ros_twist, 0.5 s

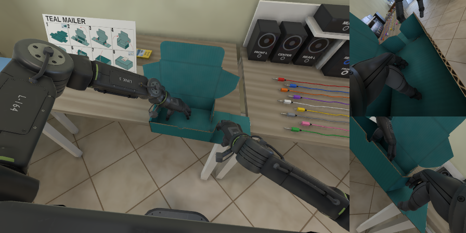R 423 -141 851, 23 5 -97, 95 19 23, 46, tips 13 9 104, 17 67 105, 3 69 105, -11 69 102, -23 71 91. L 515 30 814, 1 -2 -100, -18 98 -3, 77, tips 13 6 104, 17 -84 105, 4 -84 105, -11 -84 102, -23 -84 88. Base. Head 5 55. Camera 118 7 1398, 57 5 -82, 9 -100 0

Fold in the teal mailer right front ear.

right_twist: {linear: {x: 0.012, y: 0.070, z: 0.009}, angular: {x: -0.01, y: 0.07, z: 0.44}}
right_gripper: {position: 0.047}
right_thumb: {thumb_x: 0.000, thumb_y: 0.000, thumb_z: 0.000}
right_index: {index_x: 0.001, index_y: 0.002, index_z: 0.002}
right_middle: {middle_x: 0.000, middle_y: 0.000, middle_z: 0.000}
right_ring: {ring_x: 0.000, ring_y: 0.000, ring_z: 0.000}
right_little: {little_x: 0.000, little_y: 0.000, little_z: 0.000}
left_twist: {linear: {x: 0.001, y: 0.000, z: 0.000}, angular: {x: 0.00, y: 0.00, z: 0.00}}
left_gripper: {position: 0.074}
left_thumb: {thumb_x: 0.000, thumb_y: -0.002, thumb_z: -0.001}
left_index: {index_x: 0.000, index_y: 0.000, index_z: 0.000}
left_middle: {middle_x: 0.000, middle_y: 0.000, middle_z: 0.000}
left_ring: {ring_x: 0.000, ring_y: 0.000, ring_z: 0.000}
left_little: {little_x: 0.000, little_y: 0.000, little_z: 0.000}
cmd_vel: {linear: {x: 0.000, y: 0.000}, angular: {z: 0.000}}
head: {pan: 0.00, tilt: 0.00}
